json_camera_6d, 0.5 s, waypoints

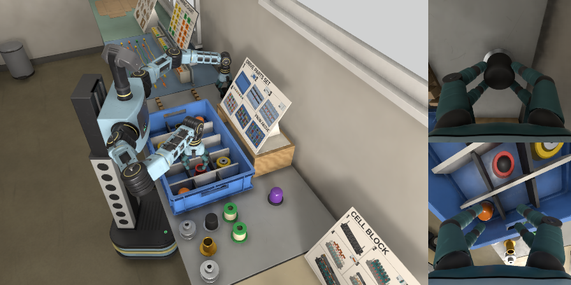R -81 93 1416, 1 72 70, 100 0 -2, 54, tips 18 -35 131, 19 35 131, -19 35 131, -19 -35 131. L 68 -334 2055, 1 72 69, 92 -27 27, 37, tips 19 26 131, 19 -27 131, -19 -26 131, -19 24 131. Base. Camera 1241, -1 -72 -69
{"right": {"position": [-0.081, 0.093, 1.416], "rotation": [0.012, -0.696, 0.718, 1.000, -0.002, -0.018], "gripper": 0.054, "thumb": [0.018, -0.035, 0.131], "index": [0.019, 0.035, 0.131], "middle": [-0.019, 0.035, 0.131], "ring": [-0.019, -0.035, 0.131]}, "left": {"position": [0.068, -0.334, 2.055], "rotation": [-0.380, -0.640, 0.668, 0.925, -0.271, 0.268], "gripper": 0.037, "thumb": [0.019, 0.026, 0.131], "index": [0.019, -0.027, 0.131], "middle": [-0.019, -0.026, 0.131], "ring": [-0.019, 0.024, 0.131]}, "base": [0.000, 0.000, 0.000]}

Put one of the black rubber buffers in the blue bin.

{"right": {"position": [-0.080, 0.093, 1.417], "rotation": [0.012, -0.696, 0.718, 1.000, -0.002, -0.018], "gripper": 0.054, "thumb": [0.018, -0.035, 0.131], "index": [0.019, 0.035, 0.131], "middle": [-0.019, 0.035, 0.131], "ring": [-0.019, -0.035, 0.131]}, "left": {"position": [0.066, -0.364, 2.018], "rotation": [-0.381, -0.639, 0.668, 0.925, -0.272, 0.267], "gripper": 0.021, "thumb": [0.019, 0.010, 0.125], "index": [0.019, 0.000, 0.121], "middle": [-0.019, 0.000, 0.121], "ring": [-0.019, 0.000, 0.121]}, "base": [0.000, 0.000, 0.000]}
